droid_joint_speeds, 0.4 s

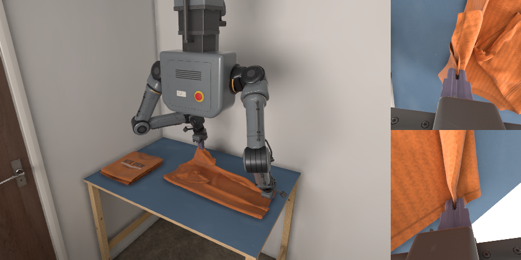R joints -46 20 -6 100 5 -14 -71, 226 -318 25, 64 0 -77, 77 0 64, 4. L joints -15 28 -29 129 -65 -87 16, 257 155 186, 30 5 -95, -95 -5 -30, 3. Torso joints 634. Base. Camera -1009 -651 892, 77 52 -37, 55 -83 -1

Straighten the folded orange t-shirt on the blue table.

[-0.01, 0.00, 0.00, 0.01, 0.00, 0.00, 0.00, 0.93, 1.08, 0.66, -1.56, 0.05, 0.10, 0.13, 1.19, 1.00, -0.002, 0.000, 0.000, 0.000]
